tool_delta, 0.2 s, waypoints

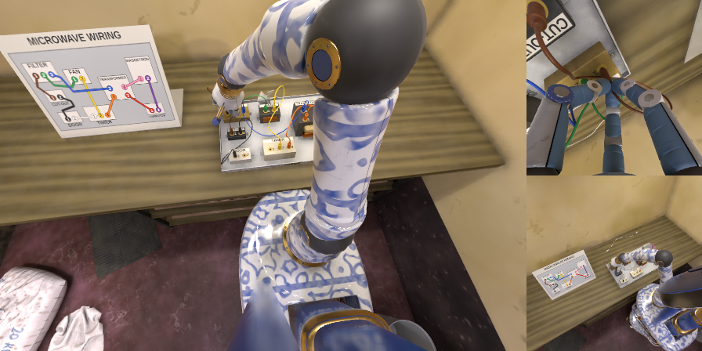R -128 533 503, -26 87 43, -57 -50 66, 0, tips 0 -13 145, 6 1 149, -5 1 148. Base. Head -7 66. Camera 1455, 0 91 41, 100 0 0

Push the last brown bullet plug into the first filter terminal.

R500497504518503500503t500503501i503504498m497505498 B500500500
